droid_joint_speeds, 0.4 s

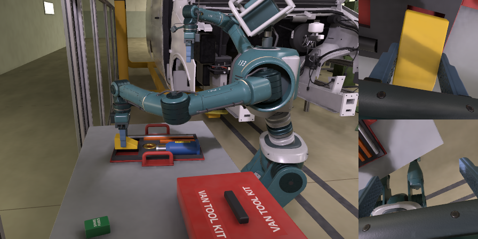R joints 151 50 -118 110 -49 98 -126, 349 -226 343, 0 0 -100, 0 -100 0, 110. L joints 79 30 -79 74 -101 93 55, 559 177 70, 0 0 -100, -21 98 0, 52. Torso joints 391. Base. Camera 193 1206 518, 14 -94 -32, -99 -14 0

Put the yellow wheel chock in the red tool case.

[0.00, 0.00, 0.00, 0.00, 0.00, 0.00, 0.00, 0.00, -0.08, -0.01, -0.03, -0.03, -0.05, -0.10, -0.01, 0.61, 0.000, 0.000, 0.000, 0.000]
